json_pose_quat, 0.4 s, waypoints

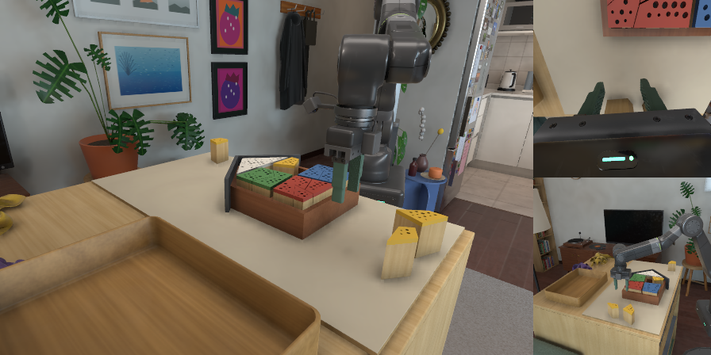R 655 6 128, 0 0 -100, -97 26 0, 55. Base. Camera 1226 74 354, -87 -34 -35, -37 93 2
{"arm": {"position": [0.655, 0.006, 0.128], "rotation": [0.001, 0.608, -0.794, 0.000], "gripper": 0.055}, "base": [0.000, 0.000, 0.000]}

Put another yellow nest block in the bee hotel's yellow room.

{"arm": {"position": [0.683, 0.088, 0.119], "rotation": [-0.003, 0.830, -0.557, -0.002]}}
